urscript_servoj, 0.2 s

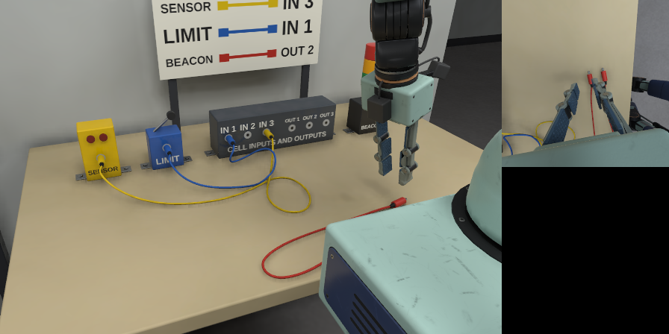R joints -10 37 -29 130 24 10 39, 398 -167 881, 7 -24 -97, -96 -26 -1, 32. Torso joints 422. Base. Camera -132 315 1250, 82 -31 -48, -36 -93 0
servoj([-0.1682, 0.6531, -0.4982, 2.2616, 0.4203, 0.1730, 0.6735])
rq_move(196)
set_torso([0.422])
set_base([0.000, 0.000, 0.0000])

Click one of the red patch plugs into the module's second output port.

servoj([-0.1155, 0.6859, -0.4639, 2.2692, 0.4423, 0.1298, 0.6755])
set_base([0.000, 0.000, -0.0001])
